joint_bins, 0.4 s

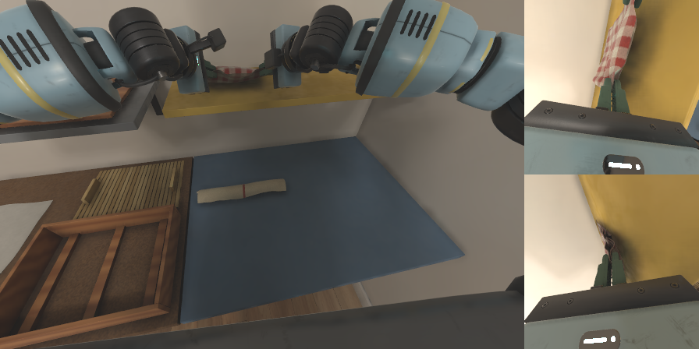R joints 129 30 -96 86 -119 40 -32, 709 -67 384, 80 41 -44, -46 -5 -89, 4. L joints 125 29 -89 91 -130 54 -20, 695 71 387, 85 -29 -43, -47 -5 -88, 4. Torso joints 438. Base. Head -6 47. Camera 175 -8 549, 68 -7 -73, -10 -100 0

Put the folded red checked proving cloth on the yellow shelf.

132 136 124 150 140 141 136 0 127 133 130 148 140 144 137 14 128 128 128 128 128 128
